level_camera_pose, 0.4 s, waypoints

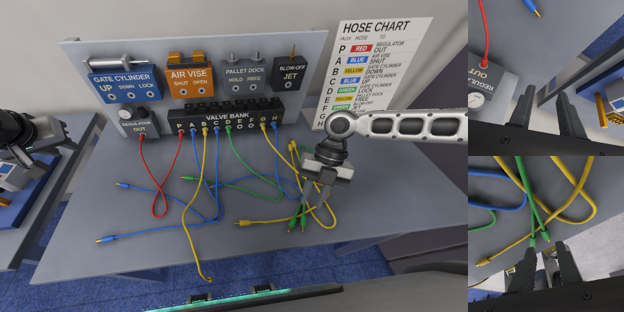R 206 440 193, -15 87 -47, 96 0 -29, 27. L -427 335 285, -22 87 44, -89 0 -45, 30. Base. Head -7 52. Camera 513, 0 79 62, 100 0 0
R551610298485587453596500471027 L393584321478587544411500455030 B500500500 E500500

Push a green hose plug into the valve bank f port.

R548616287490591460597500475027 E500499
